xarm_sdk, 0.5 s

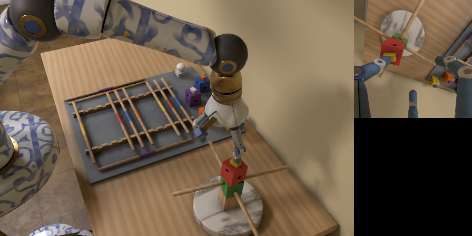R 600 -241 213, 13 5 -99, 8 100 6, 94, tips 0 -55 146, 47 27 146, -48 27 146. Base. Camera 272 -706 807, 29 67 -68, 92 -40 0
arm.set_servo_cartesian([599.7, -241.3, 213.4, 176.8, 7.2, 175.2])
arm.set_gripper_position(561)
arm.move_thumb(0.0, -55.0, 145.6)
arm.move_index(47.5, 27.3, 146.1)
arm.move_middle(-47.6, 27.4, 146.5)
base.move(0.0, 0.0, 0.0)

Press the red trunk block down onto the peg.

arm.set_servo_cartesian([599.9, -240.8, 213.3, 175.2, 6.8, 175.0])
arm.set_gripper_position(565)
arm.move_thumb(0.0, -55.1, 146.4)
arm.move_index(47.7, 27.5, 146.1)
arm.move_middle(-47.9, 27.5, 146.5)
base.move(0.2, -0.2, 0.0)
